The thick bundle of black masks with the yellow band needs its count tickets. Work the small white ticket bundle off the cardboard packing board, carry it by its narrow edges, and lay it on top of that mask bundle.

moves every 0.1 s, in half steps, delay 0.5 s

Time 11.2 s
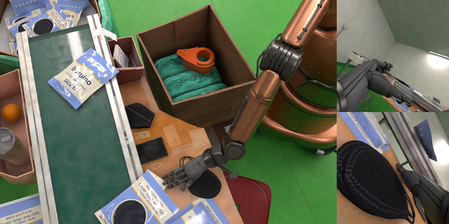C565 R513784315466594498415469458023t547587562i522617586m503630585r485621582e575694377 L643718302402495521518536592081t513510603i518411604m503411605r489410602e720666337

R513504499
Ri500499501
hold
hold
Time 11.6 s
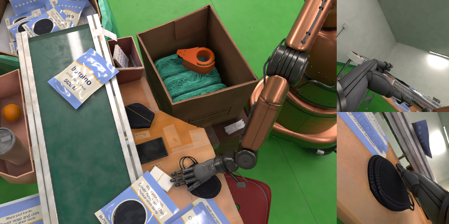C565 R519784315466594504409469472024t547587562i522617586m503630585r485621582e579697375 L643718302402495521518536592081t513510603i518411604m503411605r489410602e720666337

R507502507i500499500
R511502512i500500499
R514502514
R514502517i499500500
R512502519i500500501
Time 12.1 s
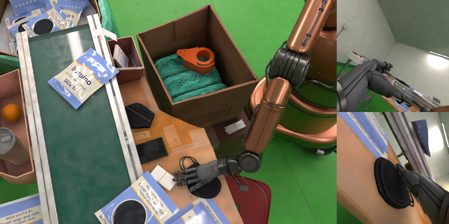C565 R520784315466594505408469475024t547587562i522617586m503630584r485621582e580699375 L643718302402495521518536592081t513510603i518411604m503411605r489410602e720666337

R511502517
hold
hold
hold
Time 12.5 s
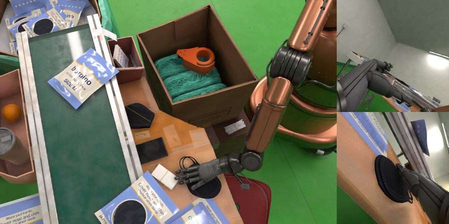C565 R522784317466594505409469474024t547587562i522617585m504630584r485621582e580694374 L643718302402495521518536592081t513510603i518411604m503411605r489410602e720666337

R500488503
R497472503496500496500
R487462501490496490500
R480458502488492484500
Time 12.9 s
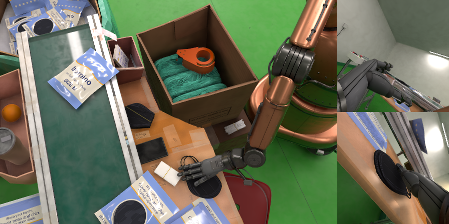C565 R524784319466594505409469474024t547587562i522617586m504630584r485621582e580691373 L643718302402495521518536592081t513510603i518411604m503411605r489410602e720666337

R480466505488492484500
R489482503492494491500
hold
hold
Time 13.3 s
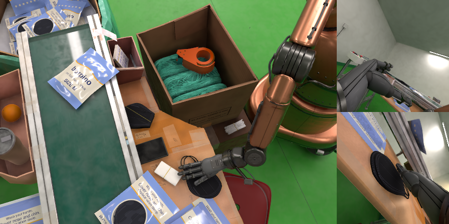C565 R524780319468595503408470474022t547587562i522617586m504627588r485621582e578685373 L643718302402495521518536592081t513510603i518411604m503411605r489410602e720666337

Rm500499500
Rt504497502i499498502m500501498
Rt517480513i496491508m499476514r500492508
Rt516455528i493481513m499435509r503450519
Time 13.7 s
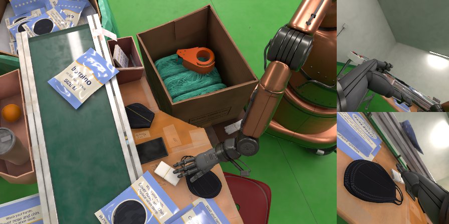C565 R521775319476597495407476472022t547587562i522617586m504627589r485621582e574677376 L643718302402496521518536592081t513510603i518411604m503411605r489410602e720666337

Rt494432538i492476514m501418483r506419498
Rt457422531i495481510m502438459r506425469
Rt452441516r500460458
Rt458454503r500490474
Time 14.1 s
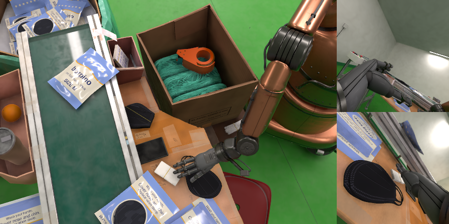C565 R521775319476597495407476472022t549586563i521616587m504624591r485621582e574678376 L643718302402496521518536592081t513510603i518411604m503411605r489410602e720666337

Rt464462494m500499494r501499492
Rt470468489r501500495
Rt470476487
Rt479487490
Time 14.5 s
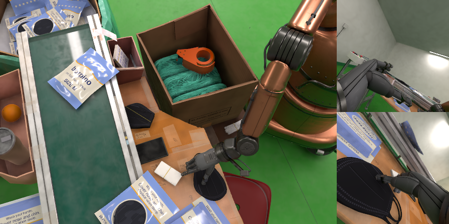C565 R520772318476597493407475472030t549523602i513592603m505539573r490537575e574676376 L644717302402495521518536591081t513510603i518411604m503411605r489410602e720666337

Rt490497496
Rt501502502
Rt507503504
Rt511505506
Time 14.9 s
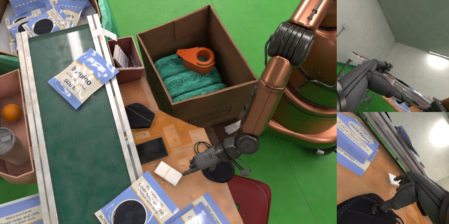C565 R521771318478597493407477472069t510481600i513589604m505537563r491534557e573675376 L644718302402495521517536591081t513510603i518411604m503411605r489410602e720666337

Rt515508507
Rt518510509
Rt521513509
Rt523516510
